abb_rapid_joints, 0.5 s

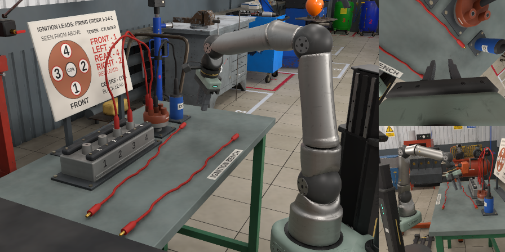R joints 97 6 21 99 -4 58 -71, 140 -489 951, 5 -30 -95, -7 -95 29, 31. Torso joints 292. Base. Camera 832 754 1397, -43 -83 -35, -89 46 0
MoveAbsJ [97.5,5.9,21.1,98.9,-4.0,58.2,-71.4], vmax, fine, tool0;
g_MoveTo 31.4;
Set_torso [292.1];
Set_base [0.0,0.0,0.0];

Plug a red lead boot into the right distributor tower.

MoveAbsJ [95.2,2.9,20.4,106.0,-19.5,59.9,-77.6], vmax, fine, tool0;
Set_base [-0.1,-0.1,0.0];
